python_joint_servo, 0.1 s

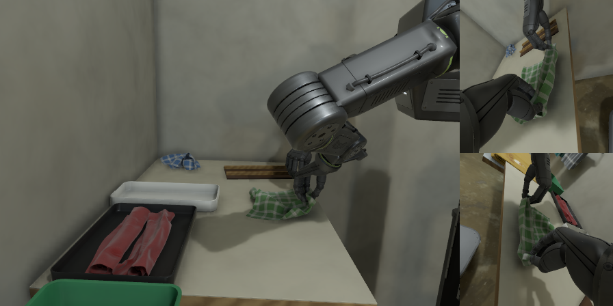R joints 74 66 -119 124 54 -23 4, 347 -169 53, 0 0 -100, 39 92 0, 0, tips 13 38 102, 19 47 105, 4 47 105, -11 42 103, -24 44 92. L joints 65 32 -118 131 8 -68 83, 306 8 54, 0 0 -100, -77 64 0, 0, tips 13 -38 102, 17 -49 105, 4 -48 104, -11 -45 103, -23 -46 92. Torso joints 835. Base. Camera 286 868 373, 27 -93 -24, -96 -28 2
right.servo_j([1.300, 1.153, -2.080, 2.164, 0.945, -0.398, 0.069])
right.gripper.move(0.000)
right.move_thumb(0.013, 0.038, 0.102)
right.move_index(0.019, 0.047, 0.105)
right.move_middle(0.004, 0.047, 0.105)
right.move_ring(-0.011, 0.042, 0.103)
right.move_little(-0.024, 0.044, 0.092)
left.servo_j([1.143, 0.550, -2.058, 2.286, 0.142, -1.180, 1.445])
left.gripper.move(0.000)
left.move_thumb(0.013, -0.038, 0.102)
left.move_index(0.017, -0.049, 0.105)
left.move_middle(0.004, -0.048, 0.104)
left.move_ring(-0.011, -0.045, 0.103)
left.move_little(-0.023, -0.046, 0.092)
torso.move(0.835)
base.move(0.000, 0.000, 0.000)

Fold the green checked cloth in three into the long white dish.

right.servo_j([1.203, 1.175, -2.044, 2.176, 0.804, -0.391, 0.159])
right.move_thumb(0.015, 0.050, 0.096)
right.move_index(0.017, 0.037, 0.101)
right.move_middle(0.004, 0.043, 0.103)
left.servo_j([1.101, 0.536, -2.091, 2.276, 0.081, -1.181, 1.452])
left.move_thumb(0.014, -0.050, 0.096)
left.move_index(0.017, -0.040, 0.101)
left.move_middle(0.004, -0.045, 0.103)
